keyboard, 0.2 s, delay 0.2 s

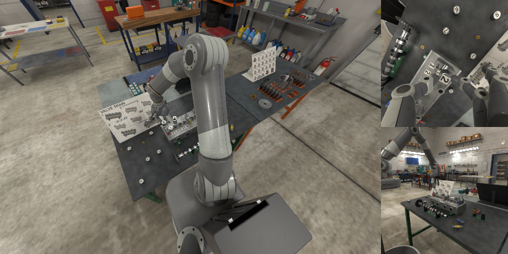R -189 714 549, 0 100 0, -91 -1 42, 26, tips 0 -25 175, 30 95 176, 0 24 178, -30 95 176. Base. Head -26 55. Camera 959, 0 82 58, 100 0 0

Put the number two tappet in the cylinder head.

> d19 f33 w13 e2 x15
